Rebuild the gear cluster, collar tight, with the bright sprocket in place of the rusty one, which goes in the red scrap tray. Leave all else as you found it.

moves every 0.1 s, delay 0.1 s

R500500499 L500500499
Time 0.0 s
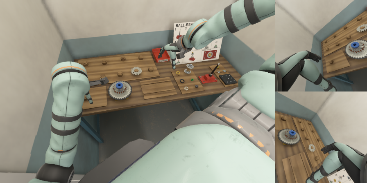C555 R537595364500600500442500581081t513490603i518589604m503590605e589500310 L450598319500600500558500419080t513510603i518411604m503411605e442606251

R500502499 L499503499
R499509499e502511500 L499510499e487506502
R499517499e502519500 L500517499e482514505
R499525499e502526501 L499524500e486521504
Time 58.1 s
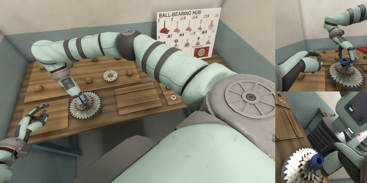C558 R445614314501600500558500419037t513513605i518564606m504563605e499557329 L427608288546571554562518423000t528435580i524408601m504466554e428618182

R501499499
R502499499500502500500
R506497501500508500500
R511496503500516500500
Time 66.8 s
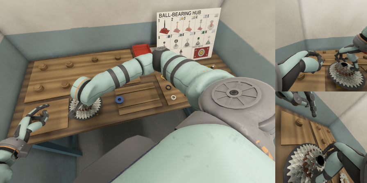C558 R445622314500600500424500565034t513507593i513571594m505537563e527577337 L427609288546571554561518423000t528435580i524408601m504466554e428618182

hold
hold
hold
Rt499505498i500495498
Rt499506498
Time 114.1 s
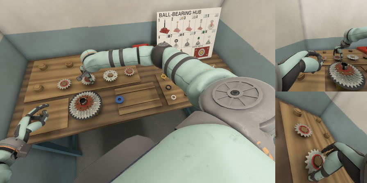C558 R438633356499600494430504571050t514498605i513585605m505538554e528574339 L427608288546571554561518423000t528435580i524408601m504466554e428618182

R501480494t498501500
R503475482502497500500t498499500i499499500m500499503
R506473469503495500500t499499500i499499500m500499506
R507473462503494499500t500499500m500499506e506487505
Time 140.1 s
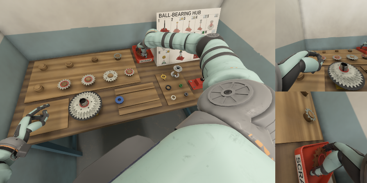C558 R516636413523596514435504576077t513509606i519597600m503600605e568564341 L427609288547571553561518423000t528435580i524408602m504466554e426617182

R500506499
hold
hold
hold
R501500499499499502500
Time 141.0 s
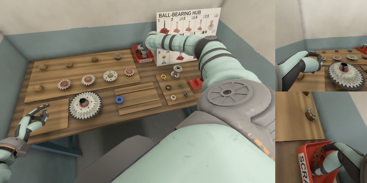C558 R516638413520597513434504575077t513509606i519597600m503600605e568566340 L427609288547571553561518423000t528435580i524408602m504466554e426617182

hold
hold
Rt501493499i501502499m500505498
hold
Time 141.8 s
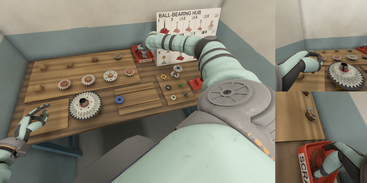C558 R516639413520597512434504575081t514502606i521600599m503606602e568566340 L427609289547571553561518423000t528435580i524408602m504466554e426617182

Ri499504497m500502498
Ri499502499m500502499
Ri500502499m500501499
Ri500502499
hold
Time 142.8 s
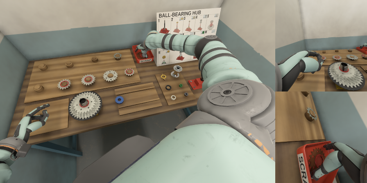C558 R516637414520597512434504575081t514502605i520604597m503610600e568565340 L427609288547571553561518423000t528435580i524408602m504466554e426617182

R501489504498515508500
R501493505497518509500
R501496505496518509500
R501497505497516509500
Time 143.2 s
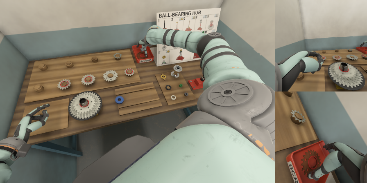C558 R516631416512599506449501586081t514502605i519603598m503610600e569563341 L427609289547571553561518423000t528435580i524408602m504466554e426617182

R501498504498513507500
R501498502499510505500
R500499501499507503500
hold
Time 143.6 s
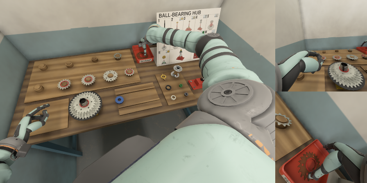C558 R516630417501600501468500595081t514502605i519603598m503610600e568564341 L427609288547571553561518423000t528435580i524408602m504466554e426617182

hold
R500499499
hold
Rt500499500
R500500499500500501500t500498500i499500500m500494503
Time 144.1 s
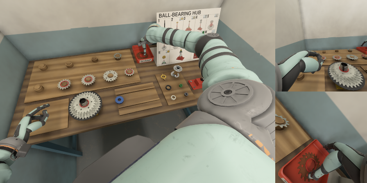C558 R516630418500600500470500595081t514502605i519603597m503610600e567564341 L427609289547571553561518423000t528435580i524408602m504466554e426617182

Rt500495500i497495503m500470505
Rt499493499i494490505m501435486
Rt499490498i495488505m502437467
Rt499492498i496491504m502458458
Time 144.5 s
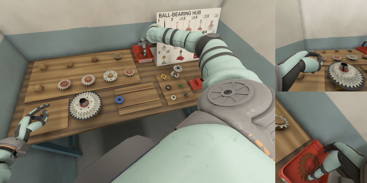C558 R516630418500600500470500596078t514497605i517598600m503579605e568564341 L427609288547571553561518423000t528435580i524408602m504466554e426617182

hold
hold
Rm500499496
Rt500502501i500497501
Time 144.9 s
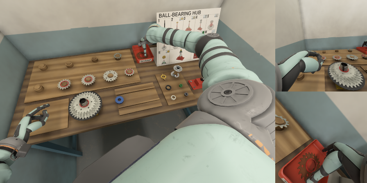C558 R516630418500600500470500596061t513490603i513590604m505537564e568564341 L427609288547571553561518423000t528435580i524408602m504466554e426617182

R500502499t500508501i500492502
R501505499t500511497i500489497
R501506499t500512493i500486490
R501506499i500488486
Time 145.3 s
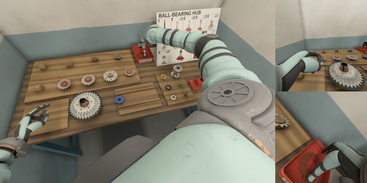C558 R516632418500600500470500595048t512497603i513579604m505537562e567565341 L427609289547571553561518423000t528435580i524408602m504466554e426617182

R501506499i500492489
R501505499t495497492i500497495
R501505499i500499499
R500506499t498498488
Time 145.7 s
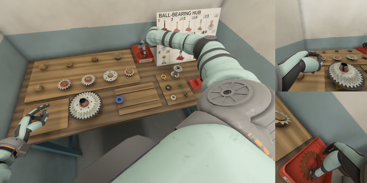C558 R516635418500600500470500596032t514508599i513569591m505537562e567566341 L427609288547571553561518423000t528435580i524408602m504466554e426617182

R500506499t499501493
R501506499t500503495
R501505499t500501500i500498500
R500505500t500504501i501494499m500500498
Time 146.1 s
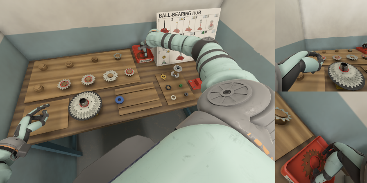C558 R516637418500600500470500595031t513509592i513569592m505537562e566568340 L427609288547571553561518423000t528435580i524408602m504466554e426617182

Rt500501499i500499500m501500500
Ri500501500m500500501
Rm500500501
Rt500500499
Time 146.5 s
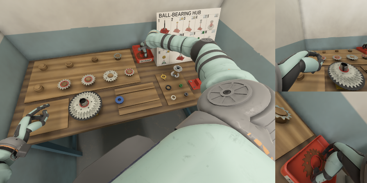C558 R516638418500600500470500596029t513510591i513567591m505537563e565568340 L427609288547571553561518423000t528435580i524408602m504466554e426617182

Ri500501500
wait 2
R501504499
R501507498
R500508498
R500507499
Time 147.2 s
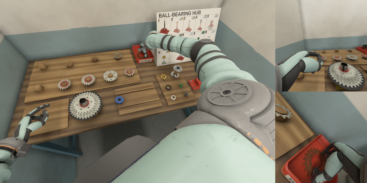C558 R516640418500600500470500596029t513511591i513568591m505537562e565569340 L427609289547571553561518423000t528435580i524408602m504466554e426617182

R501505500
R501503499
R500502499
hold
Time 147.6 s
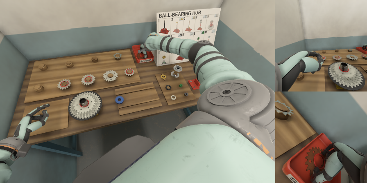C557 R516642418500600500470500596029t513511591i513568591m505537562e564571340 L427609289547571553561518423000t528435580i524408602m504466554e426617182

hold
Rt500503500i500497500
Rt500506500i500495500
hold
Ri501495500
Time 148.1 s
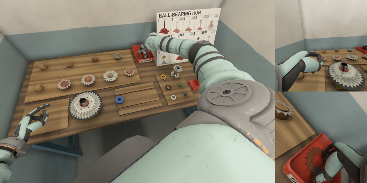C557 R516642418500600500470500596025t513513591i513565591m505537562e563571340 L427609289547571553561518423000t528435580i524408602m504466554e426617182

Rt501500500i500498500
hold
Rt500502499i500496499m500500498
Rm500500497
Rt500504499
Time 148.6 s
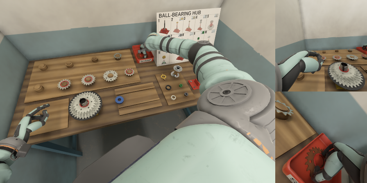C557 R516642418500600500470500596023t513514590i513564591m505537562e563571340 L427609289547571553561518423000t528435580i524408602m504466554e426617182

Rm500500497
Rm500500497
R501499499i501496500
R500490498
R497480496e509485503
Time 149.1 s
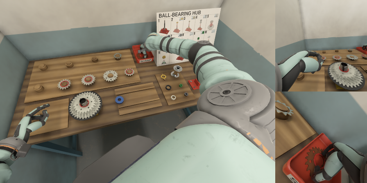C558 R516642418500600500470500596023t513515590i513564591m505537557e564571340 L427609289547571553561518423000t528435580i524408602m504466554e426617182

R491472488500497500500t500505499i501494498m500500498
R482471478500493500500
R475480468500490500500t500506499i500493498m500500498
R470492462500488500500
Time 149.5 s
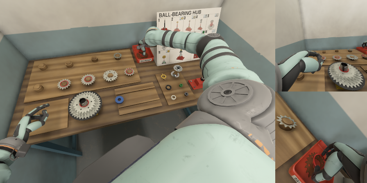C558 R512631413500600500466500594023t513515590i514564592m505537556e569563340 L427608288547571553561518423000t528435580i524408602m504466554e426617182

R469498460500488500500m500501498
R468500459499488500500
R468500459499488500500
R468500459500487500500
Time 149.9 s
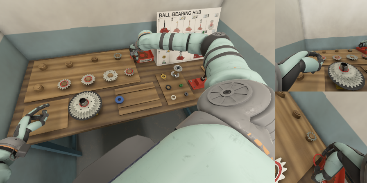C558 R497629393500600500448500585023t513515591i513563592m505538554e571563340 L427608288547571553561518423000t528435580i524408602m504466554e426617182

R468500460500487501500
R468501460499488500500
R468501461499488500500e486504503
R468501464500488500500
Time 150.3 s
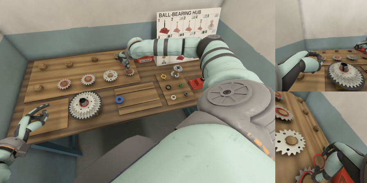C558 R484629378500600500434500575023t513515591i513563592m505538553e568565340 L427608288547571553561518423000t528435580i524408602m504466554e426617182

R471503470500491500500
R474504477499495500500
R480505486499498500500
R486505492
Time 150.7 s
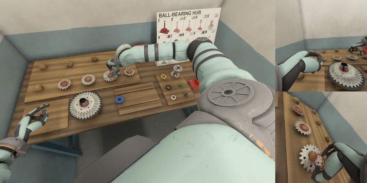C558 R471630365500600500425500566023t513515591i513563592m505538553e561569341 L427609288547571553561518423000t528435580i524408602m504466554e426617182

R493503496
hold
hold
hold
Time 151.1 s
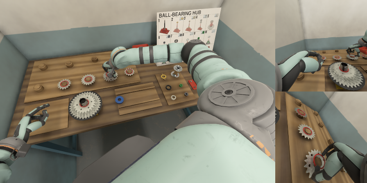C558 R467632363500600500424500566023t513515591i513563592m505538553e557571341 L427609288547571553561518423000t528435580i524408602m504466554e426617182

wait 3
R501503501
R501505502
R500506501
R500505500
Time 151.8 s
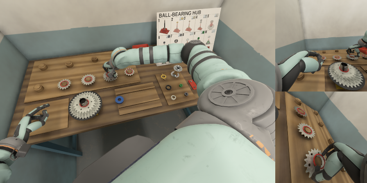C558 R467633364500600500424500566023t513515591i513563592m505538553e557571341 L427609288547571553561518423000t528435580i524408602m504466554e426617182

R501504500
R501503499
hold
hold
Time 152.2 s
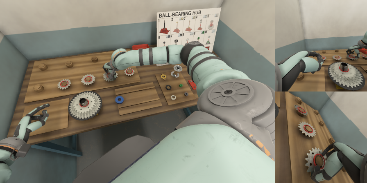C558 R468635364500600500424500566023t513515591i513563592m505538553e557572341 L427609288547571553561518423000t528435580i524408602m504466554e426617182

hold
Rt500503500i501496499
Rt501500500i500499500
Rt500499500i500501500
Rt499498500i499502500
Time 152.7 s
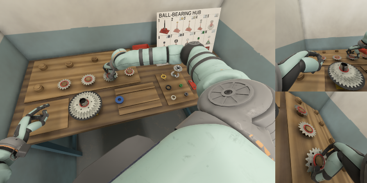C558 R468635364500600500424500566024t514514591i513563592m505538553e557572341 L427609288547571553561518423000t528435580i524408602m504466554e426617182

Rt499497500i499503500
Rt498496500i499506500m500499504
Rm500499506
Rt500497500m500499506
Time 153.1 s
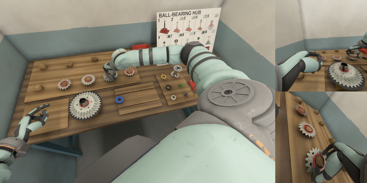C558 R468635364500600500424500566029t512511591i513568592m505537555e557572341 L427609288547571553561518423000t528435580i524408602m504466554e426617182

Rm500500505
Rt501499500
Rm500500502
hold
R501495499501499500500m500500501
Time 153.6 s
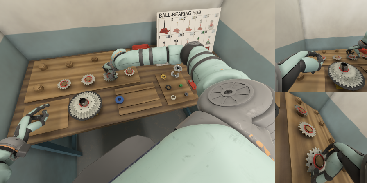C558 R468635364500600500424500566032t513509591i513570592m505537561e557572341 L427609288547571553561518423000t528435580i524408602m504466554e426617182

R502487498
R503485497503495499500
R503491496506487496500
R502496496508482494500
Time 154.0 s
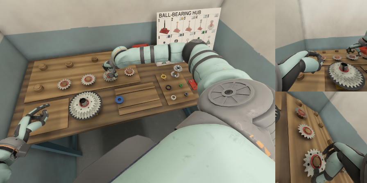C558 R468630363501600502422499563032t513509591i513570592m505537562e558570341 L427609288547571553561518423000t528435580i524408602m504466554e426617182

R502498497509481493500
R503499496510480493500
R503499495510480494500
R503499496509482494500
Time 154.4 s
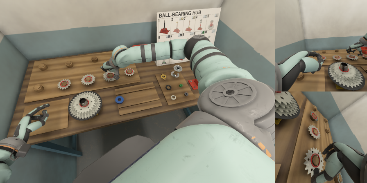C558 R469629363508598517407501538032t513509591i513570592m505537562e559566342 L427609288547571553561518423000t528435580i524408602m504466554e426617182

R503500497507485495500
R502500497505488496500
R502500497504492498500
R502500498502495499500
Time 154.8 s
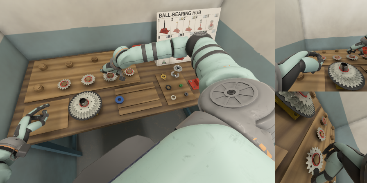C558 R470629362510595531401505515032t513509591i513570592m505537562e559564343 L427609288547571553561518423000t528435580i524408602m504466554e426617182

R501500499501498499500
hold
hold
hold
